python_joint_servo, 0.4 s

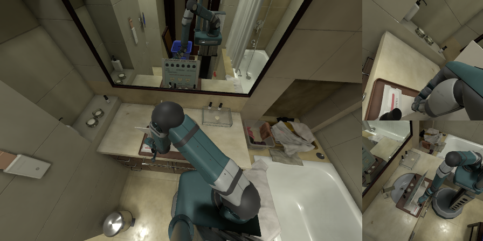R joints -58 54 119 -41 -5, 330 450 932, 14 13 -98, 47 86 19, 0, tips 15 40 125, 16 52 126, 6 43 72. Torso joints 813. Base. Head 8 55. Camera 11 183 1754, 57 8 -82, 14 -99 0
arm.servo_j([-1.006, 0.950, 2.078, -0.723, -0.082])
arm.gripper.move(0.000)
arm.move_thumb(0.015, 0.040, 0.125)
arm.move_index(0.016, 0.052, 0.126)
arm.move_middle(0.006, 0.043, 0.072)
torso.move(0.813)
base.move(0.000, 0.000, 0.000)
head.move(0.140, 0.959)

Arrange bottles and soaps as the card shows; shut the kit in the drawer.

arm.servo_j([-0.980, 1.021, 2.035, -0.692, 0.328])
arm.move_thumb(0.015, 0.044, 0.124)
arm.move_index(0.017, 0.048, 0.125)
head.move(0.140, 0.957)
